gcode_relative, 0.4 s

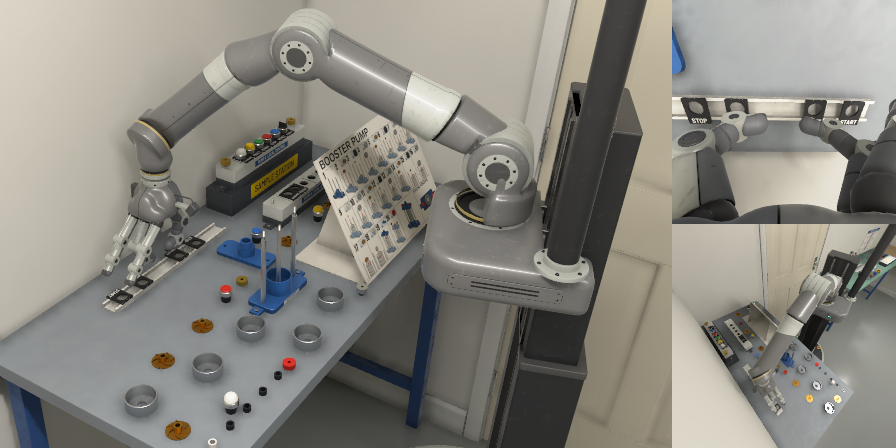R 727 -48 920, 0 5 -100, 32 95 5, 36, tips 0 -31 158, 30 124 157, 0 28 160, -30 124 157. Base. Camera 139 1292 1903, 13 -84 -53, -98 -19 6

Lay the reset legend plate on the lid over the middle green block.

G91 G1 X24.3 Y39.8 Z-13.8 A-0.1 B-0.6 C-0.1 S35.8
